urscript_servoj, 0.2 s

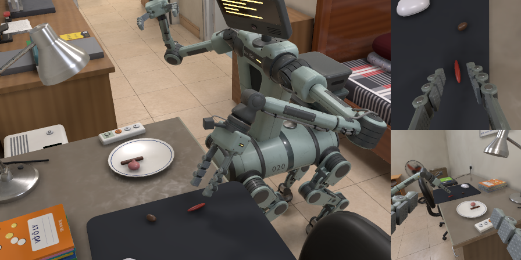R joints 51 49 1 124 -66 66 13, 441 -119 302, 31 95 -7, 89 -31 -33, 116. L joints -21 86 43 109 -105 77 29, 546 520 73, 62 13 -77, 21 -98 0, 40. Torso joints 144. Camera 852 1291 751, -30 -79 -53, -93 38 -4
servoj([0.8862, 0.8530, 0.0106, 2.1587, -1.1595, 1.1556, 0.2265]) # right
rq_move(0) # right
servoj([-0.3664, 1.5048, 0.7517, 1.9079, -1.8354, 1.3479, 0.5041]) # left
rq_move(166) # left
set_torso([0.144])

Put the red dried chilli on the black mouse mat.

servoj([-0.2964, 1.4931, 0.8177, 1.9344, -1.7978, 1.4834, 0.4928]) # left
rq_move(101) # left
